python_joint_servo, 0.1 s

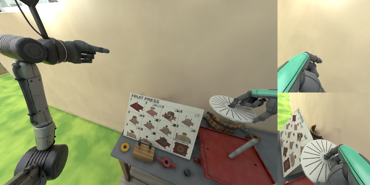R joints -11 52 52 113 91 -102 -13, 323 -441 336, -8 24 -97, 93 37 2, 37, tips 14 13 124, 15 85 125, 6 45 63, -10 43 56, -22 41 51. L joints 41 12 -3 127 27 -89 93, 523 123 532, 51 -83 -23, -83 -54 14, 72, tips 15 12 123, 15 -106 124, 6 -43 75, -10 -40 66, -21 -39 60. Torso joints 351. Base. Camera 104 -4 623, 80 -5 -60, -6 -100 0
right.servo_j([-0.188, 0.899, 0.913, 1.967, 1.583, -1.780, -0.235])
right.gripper.move(0.037)
right.move_thumb(0.014, 0.013, 0.124)
right.move_index(0.015, 0.085, 0.125)
right.move_middle(0.006, 0.045, 0.063)
right.move_ring(-0.010, 0.043, 0.056)
right.move_little(-0.022, 0.041, 0.051)
left.servo_j([0.722, 0.210, -0.056, 2.221, 0.478, -1.553, 1.617])
left.gripper.move(0.072)
left.move_thumb(0.015, 0.012, 0.123)
left.move_index(0.015, -0.106, 0.124)
left.move_middle(0.006, -0.043, 0.075)
left.move_ring(-0.010, -0.040, 0.066)
left.move_little(-0.021, -0.039, 0.060)
torso.move(0.351)
base.move(0.000, 0.000, 0.000)

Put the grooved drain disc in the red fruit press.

right.servo_j([-0.189, 0.897, 0.916, 1.967, 1.585, -1.780, -0.237])
right.gripper.move(0.022)
right.move_thumb(0.017, 0.040, 0.119)
right.move_index(0.017, 0.058, 0.121)
right.move_ring(-0.010, 0.043, 0.055)
right.move_little(-0.021, 0.041, 0.051)
left.servo_j([0.722, 0.209, -0.058, 2.223, 0.476, -1.555, 1.619])
left.move_index(0.016, -0.106, 0.124)
base.move(-0.015, -0.027, -0.018)
